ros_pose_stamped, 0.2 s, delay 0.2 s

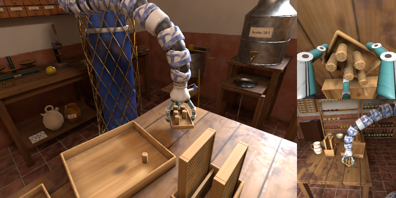R 596 423 70, 0 0 -100, 100 0 0, 106, tips 0 -57 148, 55 31 147, -55 30 147. Camera 1281 285 539, -88 -1 -48, 2 100 -5
pose: {position: {x: 0.5958, y: 0.4228, z: 0.0704}, orientation: {x: 0.709, y: 0.706, z: 0.001, w: 0.000}}
gripper: {position: 0.1058}
thumb: {thumb_x: 0.0000, thumb_y: -0.0572, thumb_z: 0.1477}
index: {index_x: 0.0550, index_y: 0.0307, index_z: 0.1469}
middle: {middle_x: -0.0549, middle_y: 0.0300, middle_z: 0.1470}

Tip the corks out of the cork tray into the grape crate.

pose: {position: {x: 0.5957, y: 0.4223, z: 0.0789}, orientation: {x: 0.709, y: 0.705, z: 0.000, w: 0.001}}
gripper: {position: 0.0911}
thumb: {thumb_x: 0.0000, thumb_y: -0.0473, thumb_z: 0.1467}
index: {index_x: 0.0258, index_y: 0.0240, index_z: 0.1459}
middle: {middle_x: -0.0266, middle_y: 0.0212, middle_z: 0.1458}
